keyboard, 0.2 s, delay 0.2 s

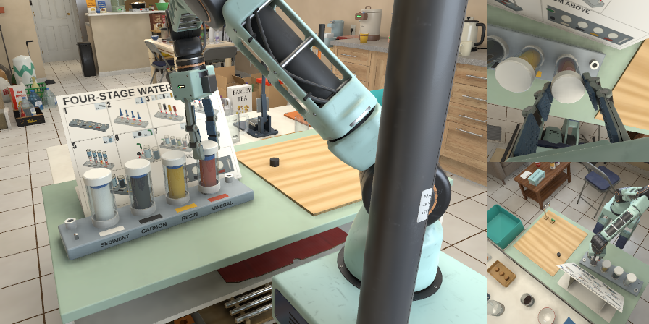R -97 334 878, 12 99 -8, 48 1 88, 54. Base. Camera 483, -1 39 92, 100 2 0

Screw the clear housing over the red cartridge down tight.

> q1 z14
